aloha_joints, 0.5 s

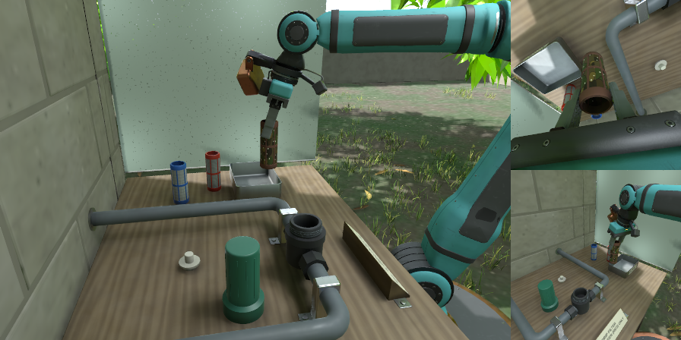R joints 32 -25 116 2 72 -6, 406 -208 226, 26 -12 -96, 44 90 1, 41. Camera 718 520 452, -33 -86 -38, -93 36 0
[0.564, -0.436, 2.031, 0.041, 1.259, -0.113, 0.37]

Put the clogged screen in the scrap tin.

[0.788, -0.323, 2.077, 0.012, 1.101, -0.048, 0.33]
